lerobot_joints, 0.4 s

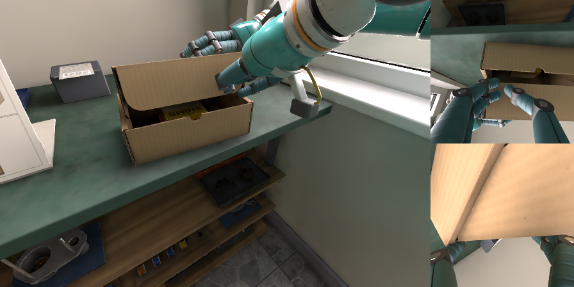R joints 51 53 -34 69 122 -64 -120, 575 -200 903, 20 86 -48, -58 49 65, 105, tips 0 -62 145, 12 60 146, -12 59 147. L joints 136 -14 -117 78 76 -62 41, 445 -212 913, 76 0 -65, 0 100 1, 5, tips 0 12 145, 12 -12 147, -12 -9 145. Torso joints 471. Base. Head -27 38. Camera 184 -39 1034, 70 -36 -62, -45 -89 0
{"right_j1.pos": 50.9, "right_j2.pos": 53.3, "right_j3.pos": -33.5, "right_j4.pos": 69.3, "right_j5.pos": 122.3, "right_j6.pos": -64.4, "right_j7.pos": -119.6, "right_grip.pos": 83, "right_thumb_x.pos": 0.0, "right_thumb_y.pos": -62.3, "right_thumb_z.pos": 145.3, "right_index_x.pos": 11.5, "right_index_y.pos": 60.2, "right_index_z.pos": 146.3, "right_middle_x.pos": -11.5, "right_middle_y.pos": 59.5, "right_middle_z.pos": 146.9, "left_j1.pos": 135.8, "left_j2.pos": -13.5, "left_j3.pos": -117.4, "left_j4.pos": 78.2, "left_j5.pos": 75.7, "left_j6.pos": -61.8, "left_j7.pos": 40.6, "left_grip.pos": 4, "left_thumb_x.pos": 0.0, "left_thumb_y.pos": 11.8, "left_thumb_z.pos": 145.2, "left_index_x.pos": 11.5, "left_index_y.pos": -11.7, "left_index_z.pos": 147.0, "left_middle_x.pos": -11.5, "left_middle_y.pos": -8.9, "left_middle_z.pos": 145.3, "t1.pos": 470.9, "forward.pos": 0.0, "left.pos": 0.0, "turn_left.pos": 0.0, "pan.pos": -27.0, "tilt.pos": 38.0}

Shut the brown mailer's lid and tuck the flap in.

{"right_j1.pos": 48.5, "right_j2.pos": 54.0, "right_j3.pos": -32.1, "right_j4.pos": 72.0, "right_j5.pos": 121.2, "right_j6.pos": -61.6, "right_j7.pos": -122.4, "right_grip.pos": 67, "right_thumb_x.pos": 0.0, "right_thumb_y.pos": -48.0, "right_thumb_z.pos": 146.6, "right_index_x.pos": 11.5, "right_index_y.pos": 48.4, "right_index_z.pos": 147.6, "right_middle_x.pos": -11.5, "right_middle_y.pos": 49.8, "right_middle_z.pos": 147.9, "left_j1.pos": 134.5, "left_j2.pos": -13.1, "left_j3.pos": -119.2, "left_j4.pos": 79.1, "left_j5.pos": 72.5, "left_j6.pos": -59.6, "left_j7.pos": 41.4, "left_grip.pos": 6, "left_thumb_x.pos": 0.0, "left_thumb_y.pos": 12.1, "left_thumb_z.pos": 145.3, "left_index_x.pos": 11.5, "left_index_y.pos": -11.9, "left_index_z.pos": 147.0, "left_middle_x.pos": -11.5, "left_middle_y.pos": -14.9, "left_middle_z.pos": 148.0, "t1.pos": 470.7, "forward.pos": -0.1, "left.pos": 0.1, "turn_left.pos": 0.0, "pan.pos": -27.0, "tilt.pos": 38.0}
